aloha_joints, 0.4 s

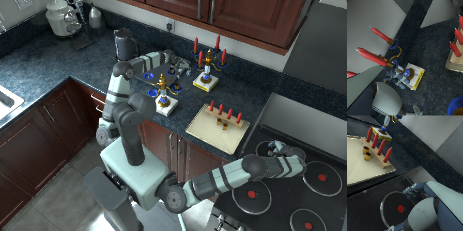R joints 130 29 -21 65 -51 -38 -16, 581 -365 150, -12 23 -97, 90 44 0, 74, tips 12 -4 104, 20 83 105, 5 83 105, -8 34 55. L joints 145 15 5 78 3 -32 -24, 637 258 243, 0 2 -100, -98 22 1, 44, tips 13 -11 105, 20 -68 106, 5 -67 105, -8 -34 55. Torso joints 768. Base. Camera -175 -429 1212, 45 43 -78, 68 -74 -1
[2.530, 0.254, 0.079, 1.359, 0.047, -0.554, -0.427, 0.55, 0.013, -0.011, 0.105, 0.020, -0.068, 0.106, 0.005, -0.067, 0.105, -0.008, -0.034, 0.055, 2.267, 0.503, -0.368, 1.138, -0.889, -0.656, -0.284, 0.92, 0.012, -0.004, 0.104, 0.020, 0.083, 0.105, 0.005, 0.083, 0.105, -0.008, 0.034, 0.055, 0.768, 0.000, 0.000, 0.000]

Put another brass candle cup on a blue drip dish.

[2.443, 0.155, 0.182, 1.395, -0.003, -0.458, -0.421, 0.55, 0.013, -0.010, 0.105, 0.019, -0.068, 0.106, 0.005, -0.068, 0.106, -0.008, -0.034, 0.055, 2.267, 0.504, -0.368, 1.138, -0.889, -0.656, -0.284, 0.92, 0.012, -0.005, 0.105, 0.020, 0.082, 0.105, 0.005, 0.083, 0.105, -0.008, 0.034, 0.055, 0.768, 0.000, 0.000, 0.000]
